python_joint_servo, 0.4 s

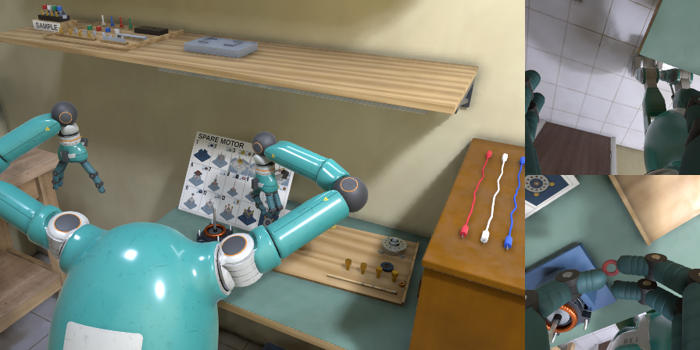R joints 129 84 -74 119 -64 99 16, 415 -225 1013, -1 -2 -100, -65 -76 2, 6, tips 0 -14 129, 12 12 131, -12 6 129. L joints 127 109 -56 122 -51 115 -37, 320 341 1095, 0 0 -100, 0 -100 0, 126, tips 0 75 145, 12 -74 147, -12 -74 147. Torso joints 376. Camera -834 -500 1815, 86 20 -46, 22 -98 0
right.servo_j([2.260, 1.472, -1.294, 2.073, -1.121, 1.729, 0.282])
right.gripper.move(0.006)
right.move_thumb(0.000, -0.014, 0.129)
right.move_index(0.012, 0.012, 0.131)
right.move_middle(-0.012, 0.006, 0.129)
left.servo_j([2.223, 1.900, -0.986, 2.121, -0.895, 2.014, -0.649])
left.gripper.move(0.126)
left.move_thumb(0.000, 0.075, 0.145)
left.move_index(0.012, -0.074, 0.147)
left.move_middle(-0.012, -0.074, 0.147)
torso.move(0.376)

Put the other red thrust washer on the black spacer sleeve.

right.servo_j([2.354, 1.179, -1.237, 2.036, -1.050, 1.727, 0.299])
right.gripper.move(0.000)
right.move_thumb(0.000, -0.012, 0.128)
right.move_index(0.012, 0.008, 0.129)
right.move_middle(-0.012, 0.007, 0.129)
left.servo_j([2.223, 1.902, -0.987, 2.122, -0.895, 2.012, -0.650])
